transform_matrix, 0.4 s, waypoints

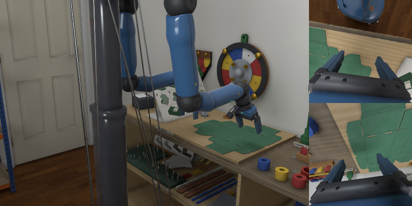R 540 -148 129, 41 5 -91, -12 99 0, 94. L 400 153 129, 1 -6 -100, -12 99 -6, 94. Base. Camera -583 -1171 685, 48 83 -29, 86 -50 0
right matrix: -0.906 -0.121 0.405 0.540 -0.112 0.993 0.046 -0.148 -0.408 -0.003 -0.913 0.129; gripper: 0.094
left matrix: -0.993 -0.119 0.010 0.400 -0.120 0.991 -0.064 0.153 -0.002 -0.065 -0.998 0.129; gripper: 0.094
base: 0.000 0.000 0.000

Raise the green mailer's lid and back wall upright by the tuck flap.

right matrix: -0.907 -0.121 0.404 0.542 -0.111 0.993 0.049 -0.120 -0.407 -0.001 -0.913 0.104
left matrix: -0.993 -0.119 0.009 0.464 -0.120 0.991 -0.061 0.175 -0.002 -0.062 -0.998 0.114
base: 0.001 -0.001 -0.001
